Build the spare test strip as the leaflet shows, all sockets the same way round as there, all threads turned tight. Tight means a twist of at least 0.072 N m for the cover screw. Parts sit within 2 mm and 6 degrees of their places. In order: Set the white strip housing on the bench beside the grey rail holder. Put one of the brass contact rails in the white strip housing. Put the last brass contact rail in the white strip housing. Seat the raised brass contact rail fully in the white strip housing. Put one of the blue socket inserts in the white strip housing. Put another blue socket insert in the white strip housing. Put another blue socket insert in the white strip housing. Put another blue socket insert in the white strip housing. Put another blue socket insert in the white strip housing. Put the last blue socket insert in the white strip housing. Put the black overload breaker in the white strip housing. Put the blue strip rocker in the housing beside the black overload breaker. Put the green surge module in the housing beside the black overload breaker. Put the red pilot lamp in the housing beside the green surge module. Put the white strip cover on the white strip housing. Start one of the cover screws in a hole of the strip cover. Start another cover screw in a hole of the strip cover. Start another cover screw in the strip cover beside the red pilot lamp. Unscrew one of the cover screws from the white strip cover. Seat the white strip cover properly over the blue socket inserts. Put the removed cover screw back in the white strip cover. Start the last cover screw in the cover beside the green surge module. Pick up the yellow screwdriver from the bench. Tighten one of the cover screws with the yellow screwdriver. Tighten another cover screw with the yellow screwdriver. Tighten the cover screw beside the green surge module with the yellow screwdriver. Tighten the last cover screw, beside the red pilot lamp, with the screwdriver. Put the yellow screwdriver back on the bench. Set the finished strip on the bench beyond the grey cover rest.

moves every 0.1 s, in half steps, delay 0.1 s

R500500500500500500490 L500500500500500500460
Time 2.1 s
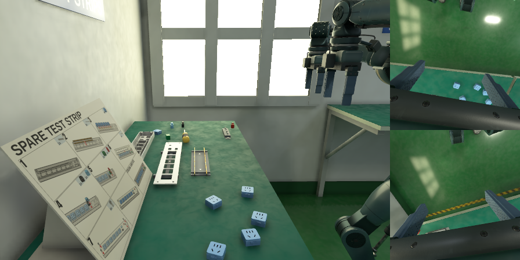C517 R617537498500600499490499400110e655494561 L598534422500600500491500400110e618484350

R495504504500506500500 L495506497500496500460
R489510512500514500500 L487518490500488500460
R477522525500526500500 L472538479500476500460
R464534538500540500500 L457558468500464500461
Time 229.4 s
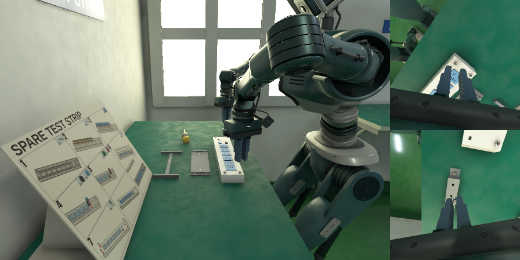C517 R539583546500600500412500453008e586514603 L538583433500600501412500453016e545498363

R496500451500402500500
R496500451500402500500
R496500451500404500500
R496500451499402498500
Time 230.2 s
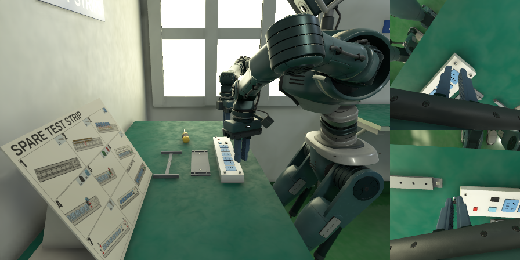C517 R537583525501600500535500406008e565519594 L538583433500600501412500453016e545497363

R496508474500448500500
R498516486500468500500
R500522494500486500500
R500516497
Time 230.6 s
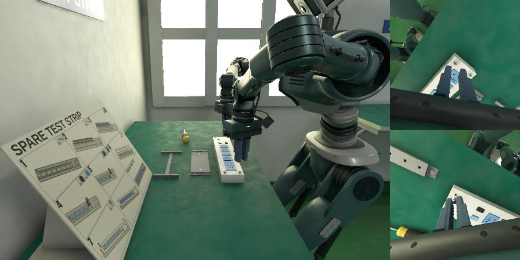C517 R537586520501600500565500424008e559520590 L538583433500600501412500453016e545498363

R500504497500498500500
hold
hold
R500504500
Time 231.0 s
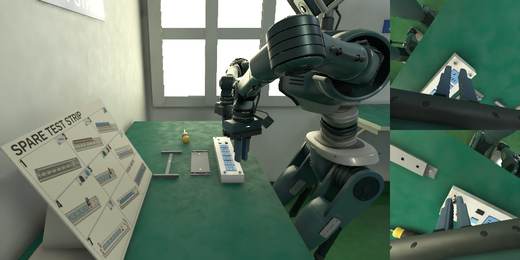C517 R537587520501600500566500425008e558521590 L538583433500600501412500453016e545498363

R500506497500502500500
R500510497
R500510500
hold
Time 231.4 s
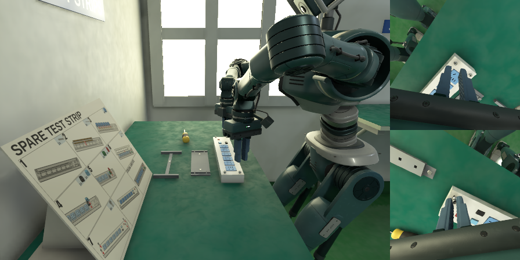C517 R537589519501600500565500424008e558522589 L538583433500600501412500452016e545498363

hold
hold
R500506500
R500512500
R500514500
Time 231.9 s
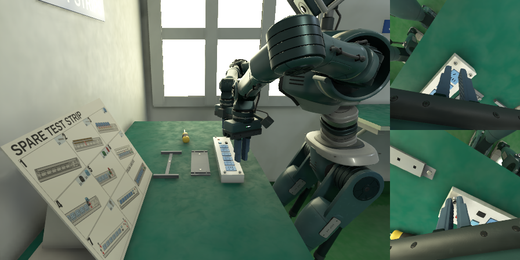C517 R537590520501600500565500424008e558522589 L538583433500600501412500453016e545498363

R500512500500508500500
R500508500500550500500
R500502500500594500500
R499498498500614500500
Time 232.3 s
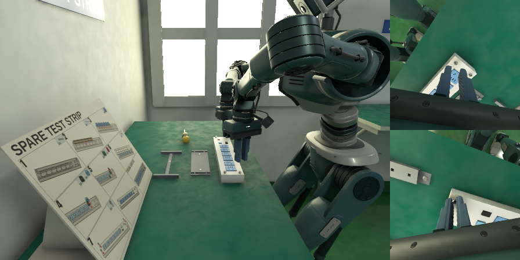C517 R537592520501600500544500410008e558524589 L538583433500600501412500453016e545498363

R499498498498616501500
R499498498498618501500
R500498500498620501500e508506504
R502500499498620501500
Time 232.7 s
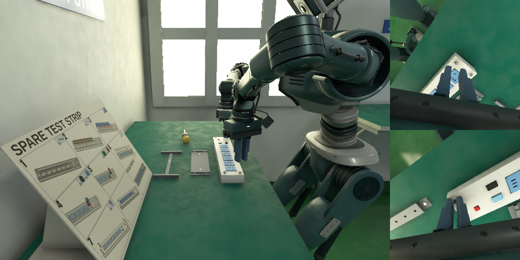C517 R537592520501600499459500409008e560527590 L538583433500600501412500453016e545498363

R500500497500618500500
R500498497500618500500
R499498498498618501500
R500500500498618501500e507506502
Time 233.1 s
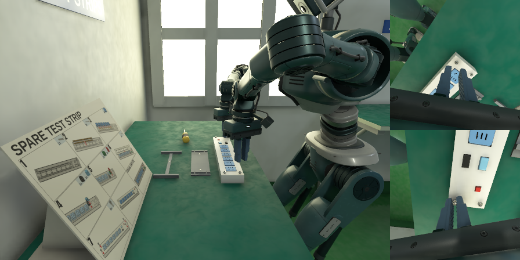C517 R537592520500600499403500474008e561529590 L538583433500600501412500452016e545498363

R500500500498620501500
R500498500500620500500
R500498500500618500500
R500500500500618500500
